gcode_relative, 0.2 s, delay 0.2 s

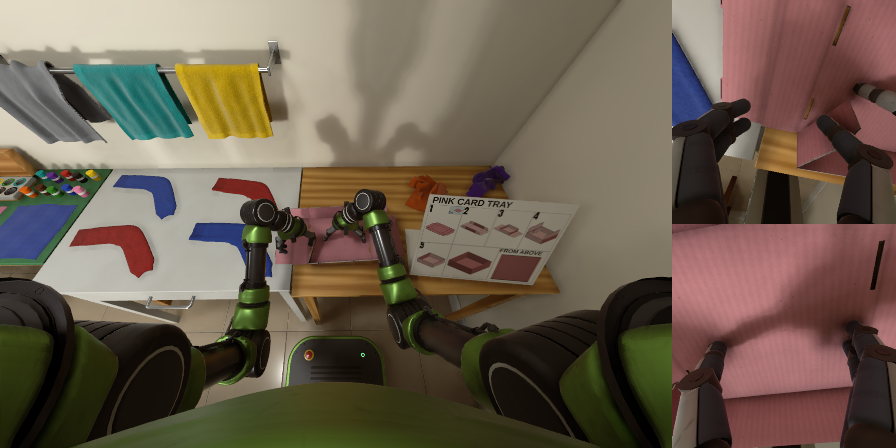R 518 -33 16, 1 -1 -100, 2 -100 1, 126, tips 0 -75 146, 12 74 146, -12 74 147. L 464 137 58, 0 0 -100, 22 -98 0, 73, tips 0 46 146, 12 -44 147, -12 -45 147. Base. Head 0 57. Camera 100 1 770, 54 0 -84, 0 -100 0

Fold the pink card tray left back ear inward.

T1 G91 G1 X0.0 Y0.0 Z0.0 A0.0 B0.0 C0.0 S116.5
T2 G91 G1 X16.4 Y16.5 Z10.3 A-1.1 B-0.1 C1.7 S72.8
